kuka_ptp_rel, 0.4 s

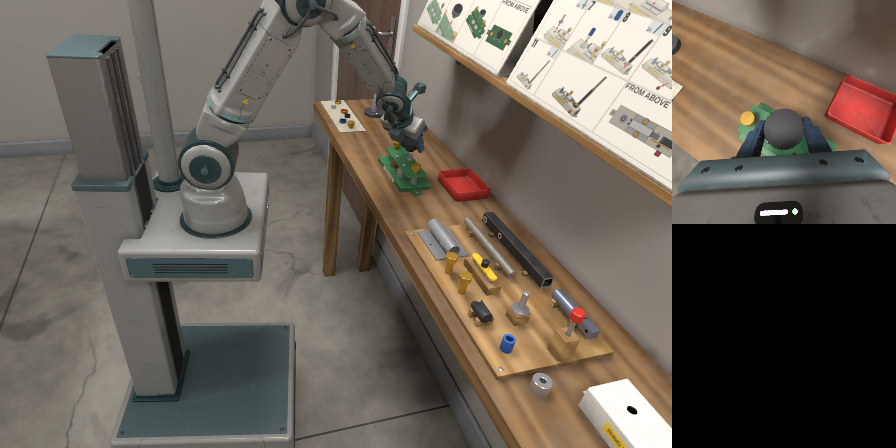R joints 0 25 26 117 38 8 118, 562 255 93, 42 44 -80, 72 -70 -1, 52. Torso joints 447. Base. Camera 248 -942 679, 8 81 -58, 100 -6 6

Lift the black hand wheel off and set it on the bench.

PTP_REL {A1 -17.00, A2 -0.83, A3 -9.38, A4 -2.05, A5 -2.12, A6 0.31, A7 8.42}
GRIP(42.0)
